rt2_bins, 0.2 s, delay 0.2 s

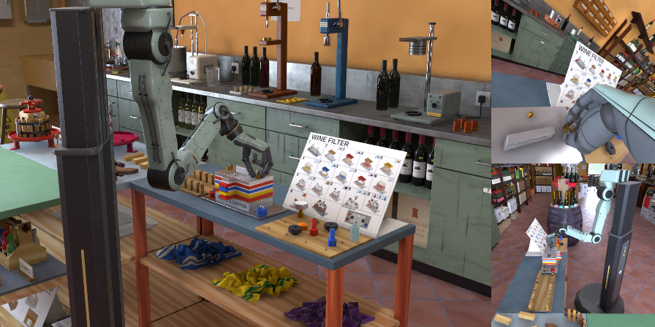R 399 353 137, 8 1 -100, 100 1 8, 13, tips 20 38 149, 30 72 150, 8 69 150, -13 51 67. Base. Camera 353 -1784 763, 0 96 -27, 100 0 -1

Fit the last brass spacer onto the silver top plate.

0 128 128 128 128 128 128 219 128 128 128 128 128 128 128 128 128 128 128 128 128 128 128
